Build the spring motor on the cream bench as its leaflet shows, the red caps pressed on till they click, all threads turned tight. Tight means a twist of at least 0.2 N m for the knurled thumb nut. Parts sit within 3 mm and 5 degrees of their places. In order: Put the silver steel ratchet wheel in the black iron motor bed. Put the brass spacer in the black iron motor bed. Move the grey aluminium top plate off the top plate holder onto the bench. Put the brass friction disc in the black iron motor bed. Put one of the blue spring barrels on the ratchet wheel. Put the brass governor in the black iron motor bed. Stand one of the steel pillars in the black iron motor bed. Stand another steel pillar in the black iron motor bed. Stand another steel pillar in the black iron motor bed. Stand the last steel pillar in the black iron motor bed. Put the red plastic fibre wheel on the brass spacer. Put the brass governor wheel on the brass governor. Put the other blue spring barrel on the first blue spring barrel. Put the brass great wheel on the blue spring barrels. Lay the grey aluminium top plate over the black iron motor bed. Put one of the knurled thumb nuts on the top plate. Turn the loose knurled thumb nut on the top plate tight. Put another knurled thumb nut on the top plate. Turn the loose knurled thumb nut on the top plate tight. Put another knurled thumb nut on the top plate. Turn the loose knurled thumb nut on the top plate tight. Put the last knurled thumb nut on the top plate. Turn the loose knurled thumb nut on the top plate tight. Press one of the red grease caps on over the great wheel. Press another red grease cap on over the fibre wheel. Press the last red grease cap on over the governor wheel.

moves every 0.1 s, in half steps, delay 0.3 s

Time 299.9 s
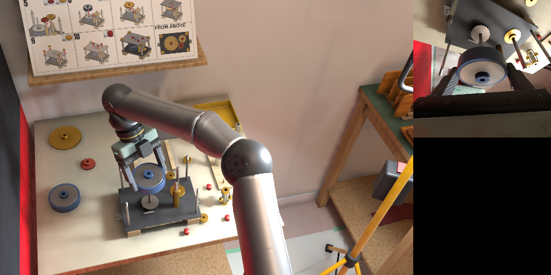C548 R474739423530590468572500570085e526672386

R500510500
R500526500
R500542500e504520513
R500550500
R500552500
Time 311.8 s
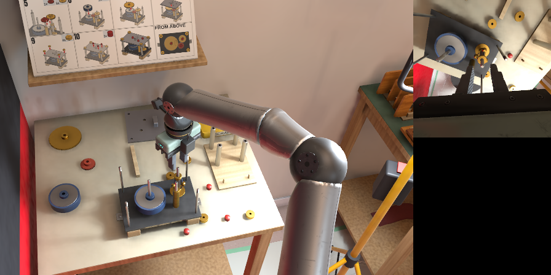C548 R491735435500600500572500570029e556657375

hold
hold
B500499500
B500493500
B500480500
B501466500
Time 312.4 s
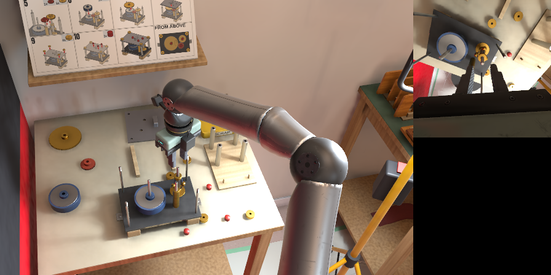C548 R492733435500600500572500570029e555656374

B501455500
B500447500
B501442500
B501441499
B500444499
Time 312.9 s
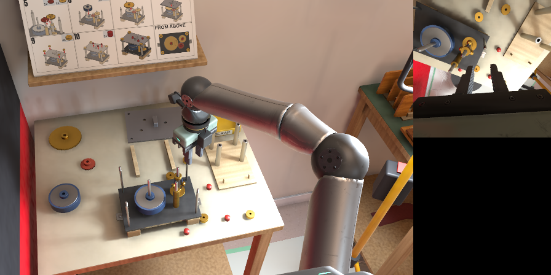C548 R505733439500600500572500570029e568656377

B501451500
B501460500
B500472500
B500485500
hold
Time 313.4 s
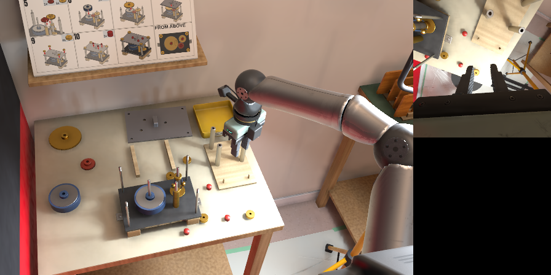C548 R533733446500600500572500570029e599656386

hold
hold
hold
hold
hold
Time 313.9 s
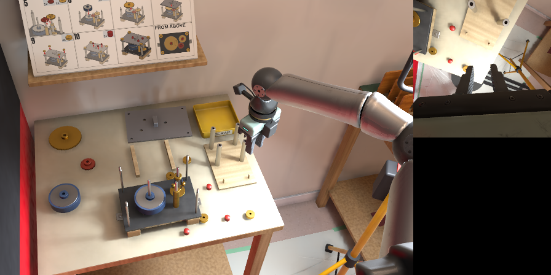C548 R543733449500600500572500570029e606656388

R488504510498500498500
R473510521496500497497
R452516537493500495500
R441520550490500490500
R434524554490500488500
R437526551490500488500
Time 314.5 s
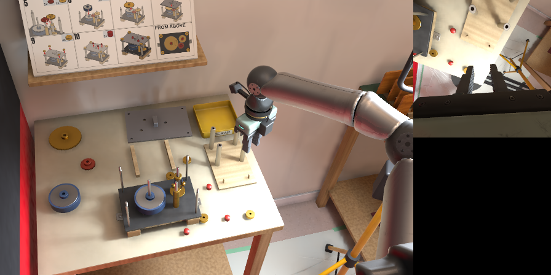C548 R540734451501600498572500570026e603658390

R449526541491500492500
R461530531495500495500
R480526517499500496500
R493522505
R500512500
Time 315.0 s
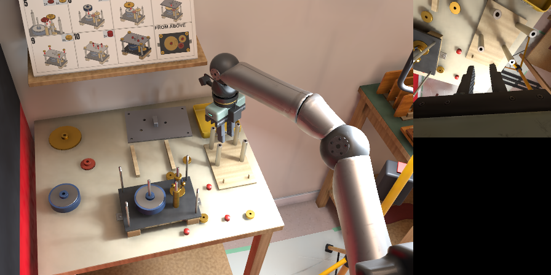C548 R524740465510599488572501570026e577679403

hold
hold
hold
R502510502
R502522502
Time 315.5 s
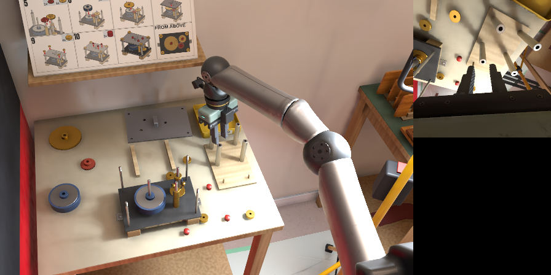C548 R521745466512598488572500570026e572684405

R502530502
R502532500e509514508
R502526500
R500516500
R500508500
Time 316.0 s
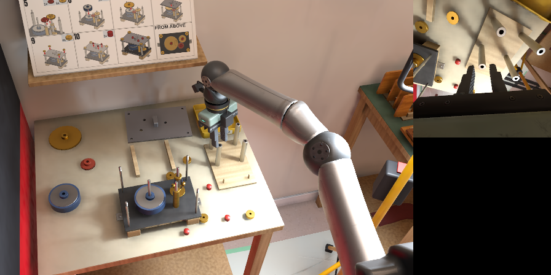C548 R521749467512598488572500570026e573685405

hold
R500500500
R498500500500498500474
hold
R500500500
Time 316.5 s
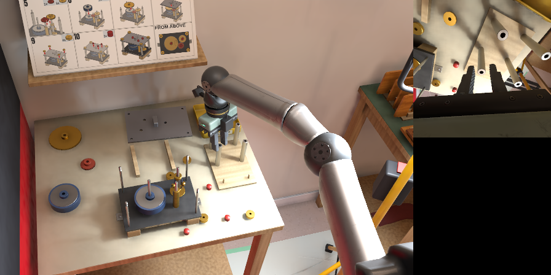C548 R522753467512598488572500570026e574687406

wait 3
R500484500
R500470500
R499466496
R498470489500502500500
R496478467502504502500
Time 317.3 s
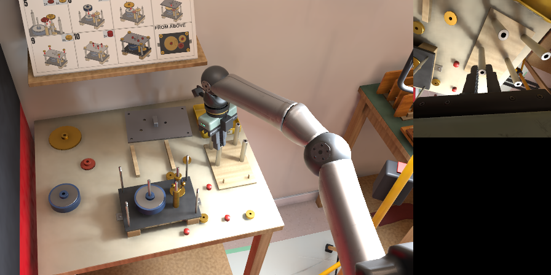C548 R521752467512598488571500570013e574687406

R495486442503504505500
R494488415503506505500e556432472
R489486398505508505500e554426464
R489484390505508505500e546424454
R486484385505510505500e535428448
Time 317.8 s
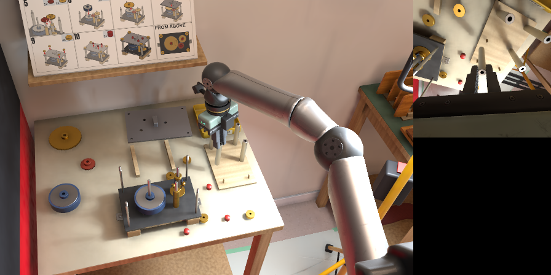C548 R521746462511599489573500569013e578677403

R481488388507512507500
R477492389509512508500
R470498394511514508500
R460506400511518508500e488454447
R450516413515522509500e474464454
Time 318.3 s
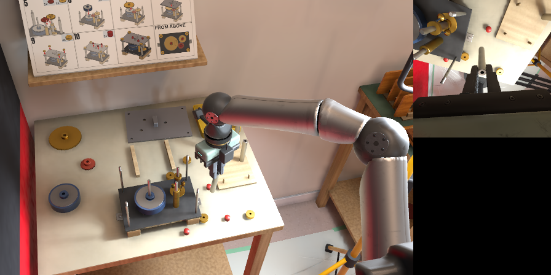C548 R517742429504600495579500562013e590657390

R443524430516524511500
R434534450518526512500
R432540470520526510500
R438536482517522507500
R451528488513518505500
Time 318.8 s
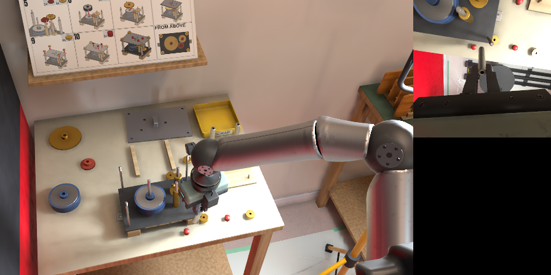C548 R505745404496600508589500546013e584644375

R469522494509514504500
R482516497507508504500
R494508499
hold
hold
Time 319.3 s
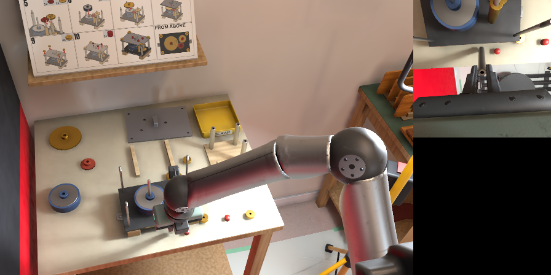C548 R491755398493597524596500527013e568645371

R501502494510500502500
R503506486522500504500e486484467
R505512476537500507500e470478445
R509520473549500512500e452482432
R508524469555500513500e440498443
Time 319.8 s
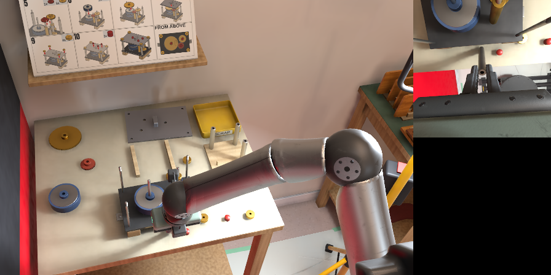C548 R490756398492596528597500526013e566645369

R508528471556500515500e427522469
R507534475558500516500
R505538476560500516500
R501538484558500517500
R500536488554500515500
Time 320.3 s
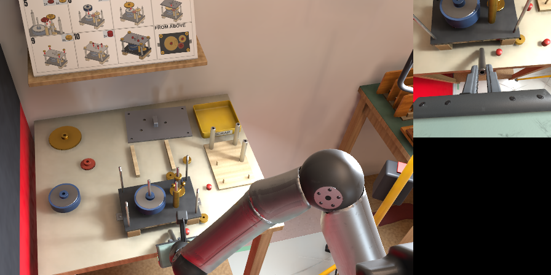C548 R492762391483572567597499526013e552644356

R502530492545500511500e412608513
R501524496533498509500e450602547
R500516508521500506500e479572547
R497508516511500504500e491536523
R492502531506500501500
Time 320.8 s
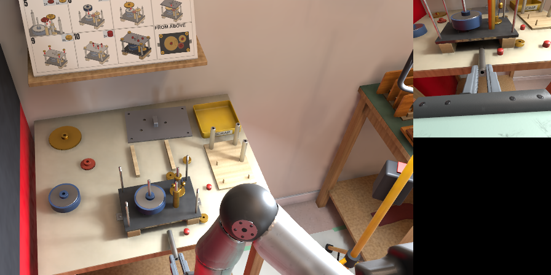C548 R493771387475532592597500526013e523669357

R488500549
R487500555
R486500552
R486500548
R489500547
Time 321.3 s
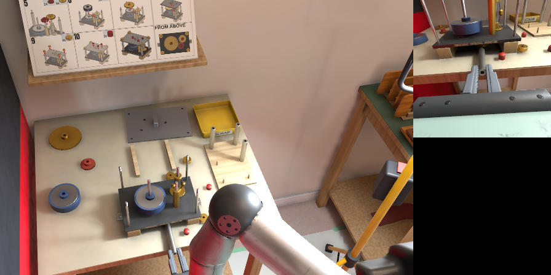C548 R491774393474517595597500526013e521679365

R490498543
R490498543
R490500539
R489500537
R491500535
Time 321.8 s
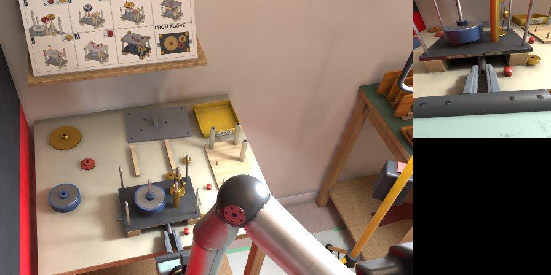C548 R487774407474517595597500526013e525678369

R491502535
R492502529
R494500521
R497500514
hold
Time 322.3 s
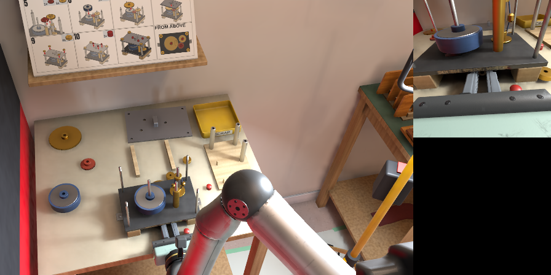C548 R485774416474517595597500526013e527679373

hold
hold
R506500481
R510500461
R513498443
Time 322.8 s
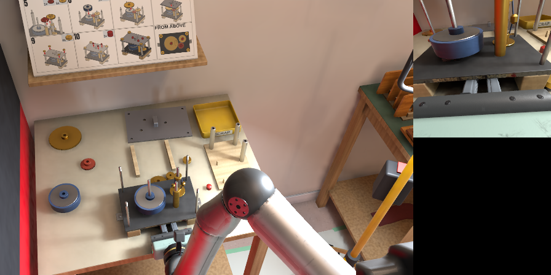C548 R484774421474517595597500526013e527679374

R517498434
R518498428
R518500428
R518500428
R520500431
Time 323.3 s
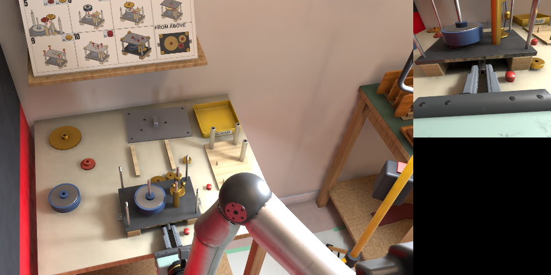C548 R487774407474517595596500526013e525678370

R518500440
R511500453498500500500
R507492473488500498500e516480503
R502482492477500493500
R501474504463500489500
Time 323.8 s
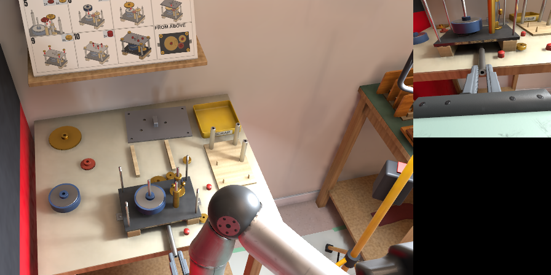C548 R492774389474518595596500526013e520679364

R498466508456500487500
R498464512453500489500
R497466514453500489500
R495468515452500486500
R494470519452500486500
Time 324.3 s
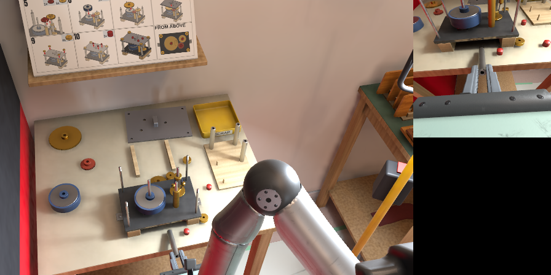C548 R493769387477543587597499526013e535663366

R493474523453500489500
R493476525453500489500e559486522
R491478527455500489500e549506540
R493482527459500490500
R496486522465500491500
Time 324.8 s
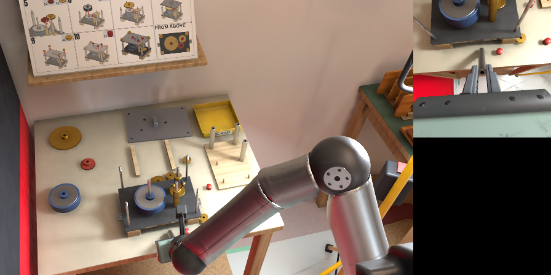C548 R492760393486583554597500526013e560645366

R498486518473500493500
R508470512475504493500
R518446510473508493500
R528420516465510491500e546510525
R532402523459510490500e547516532
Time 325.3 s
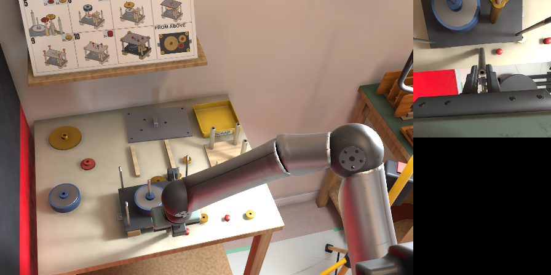C548 R490754398494597523597500526013e570649378

R537396532459508492500e537516528
R535396538465504493500e524516521
R533412547477498493500e513516517
R531430551487494495500
R525448550496492497500
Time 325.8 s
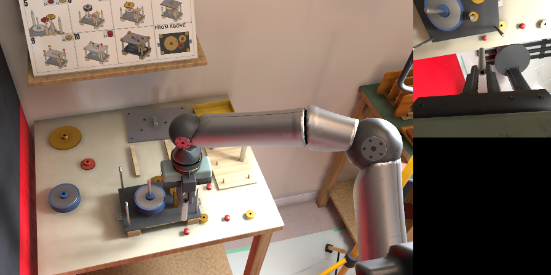C548 R498729405501599489598501518013e581652384

R516468544504492499500
R509490526506494501500
R504504513504496501500
R501506504
hold
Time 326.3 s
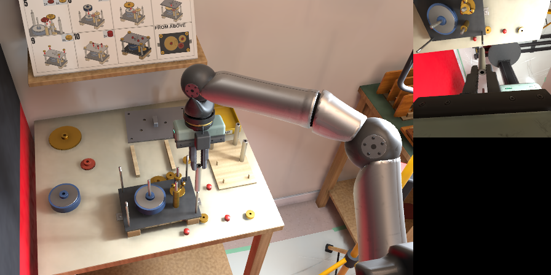C548 R505714417504598482597500524013e583655387

hold
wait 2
R502504502502500500500
R502506502504500501500
R500508500504500501500
R500508500
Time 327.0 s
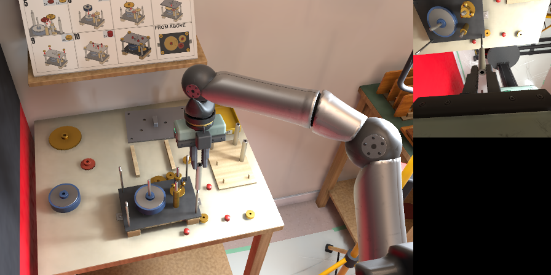C548 R505715418504598483597500525013e583655387

R500508500
R500508500
R500508500
R500510500
R500510500
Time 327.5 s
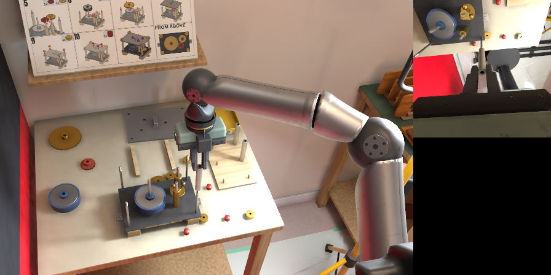C548 R505717418504599486597500525013e584655387

R500508500
R500508500
R500508500
R500508500
R500508500
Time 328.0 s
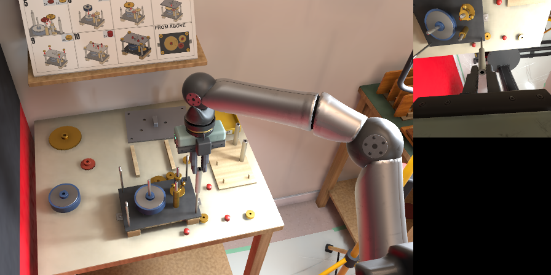C548 R505720418504599486597500525013e584655387

hold
hold
R500500500
hold
R500502500
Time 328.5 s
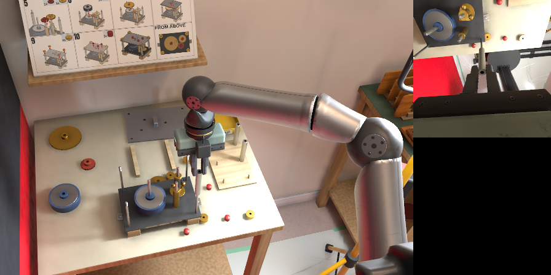C548 R505722418504599486597500525013e584655388

R500514500e505508507
R500528500e506512511
R500542500
R500552500
R500556500
R500554500
R500550498
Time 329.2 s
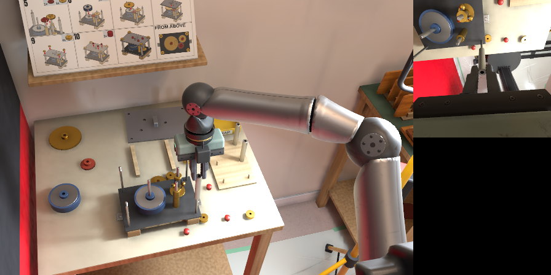C548 R505728418504599486597500525013e585658390

R500544500e503518515
R500534500
R500522500
hold
R500502500
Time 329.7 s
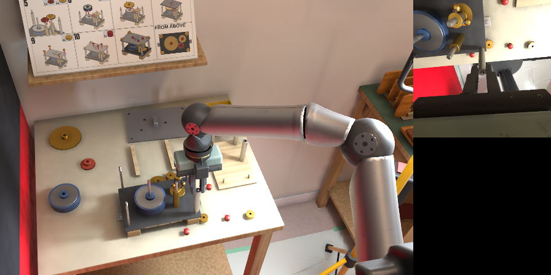C548 R505743418504599486597500525013e584662394

hold
hold
R500502500500500500510
R500502500500500500509
hold
hold
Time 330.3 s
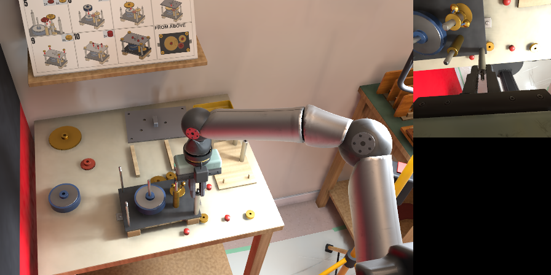C548 R505746418504599486597500525013e584663395

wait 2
R500482500
R500464500
R502458502
R502462511502500500505
R507476536
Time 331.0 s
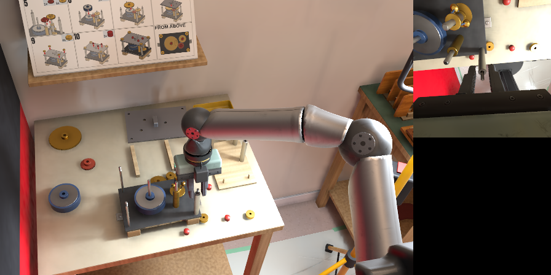C548 R505745418504599486597500525022e584663394

R512490564504502501500e503518515
R515500591510502502500e502528523
R519502610511500504500
R522508618513500505500
R521512622516500503500
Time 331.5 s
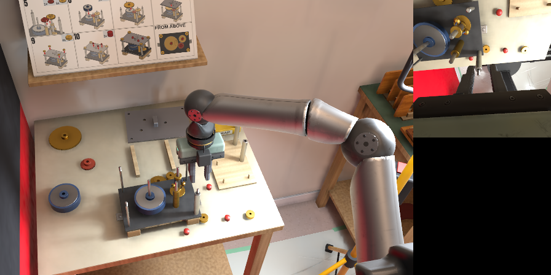C548 R507736426503599488597500524027e584662394

R519510620516498503500
R519512620516500503500e480552529
R519514612514500503500e477556526
R517516599512500502500e469554520
R513516578510500502500e470548517
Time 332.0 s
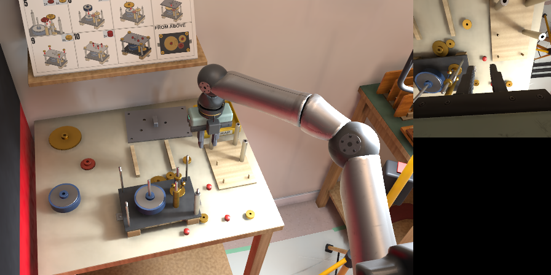C548 R512738458500600500597500525027e581672400

R511518559508500502500
R504518533
R499518514
R499512504
hold
